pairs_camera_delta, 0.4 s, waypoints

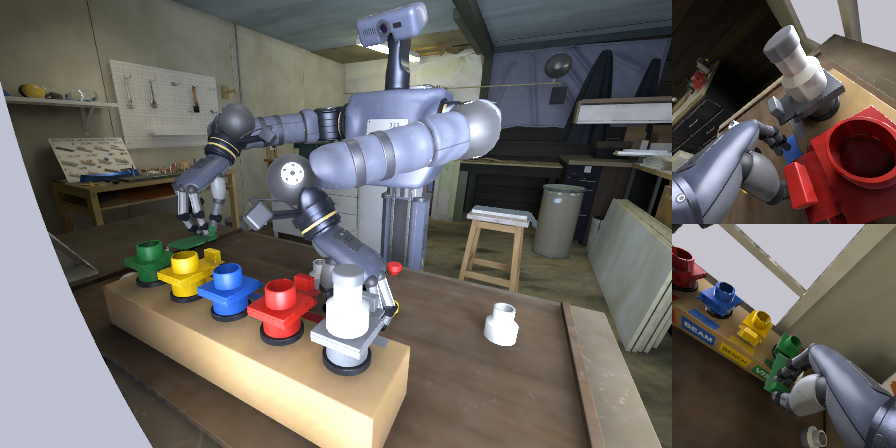R -246 6 578, -2 96 27, -51 23 -83, 7, tips 15 34 125, 24 55 126, 6 56 125, -10 43 56, -22 42 51. L 25 140 437, 0 95 30, -90 -13 42, 41, tips 15 -19 124, 24 -74 125, 6 -74 125, -10 -40 66, -22 -39 59. Base. Camera 321, 0 -96 -29

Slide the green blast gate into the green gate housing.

R: position x=-3 y=+9 z=-4 rotation rx=+0.9 ry=+2.5 rz=+0.2 grip=-7 thumb thumb_x=+3 thumb_y=+19 thumb_z=-6 index index_x=-2 index_y=-10 index_z=-4 middle middle_x=+0 middle_y=-9 middle_z=-4 ring ring_x=+0 ring_y=-1 ring_z=+0 little little_x=+1 little_y=-1 little_z=+1 | L: position x=+0 y=+1 z=+0 grip=-6 thumb thumb_x=+0 thumb_y=-4 thumb_z=+0 index index_x=-1 index_y=+3 index_z=+0 middle middle_x=+0 middle_y=+3 middle_z=-1 ring ring_x=+0 ring_y=+0 ring_z=+0 little little_x=+0 little_y=+0 little_z=+0 | base forward=+0 left=+0 turn_left=+0.0
